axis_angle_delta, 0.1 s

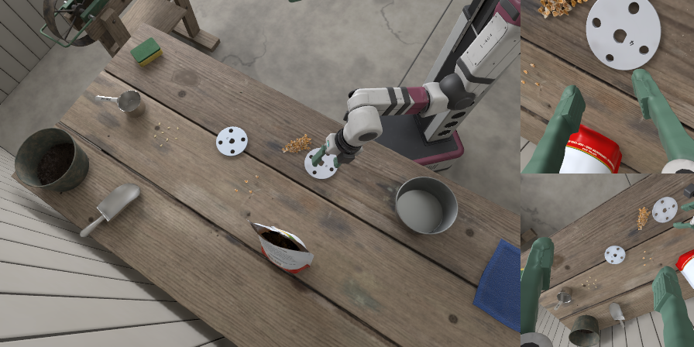R 525 40 1297, 0 0 -100, 0 100 0, 100. L 495 311 898, 37 -3 -93, -92 14 -37, 50. Camera 649 674 1907, 3 -34 -94, -97 20 -11

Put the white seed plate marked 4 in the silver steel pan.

right position: 0.0 0.0 0.0; rotation: 0.91 -0.42 0.09 0.1
left position: -0.1 -2.8 -0.9; rotation: -0.32 0.41 0.86 2.9
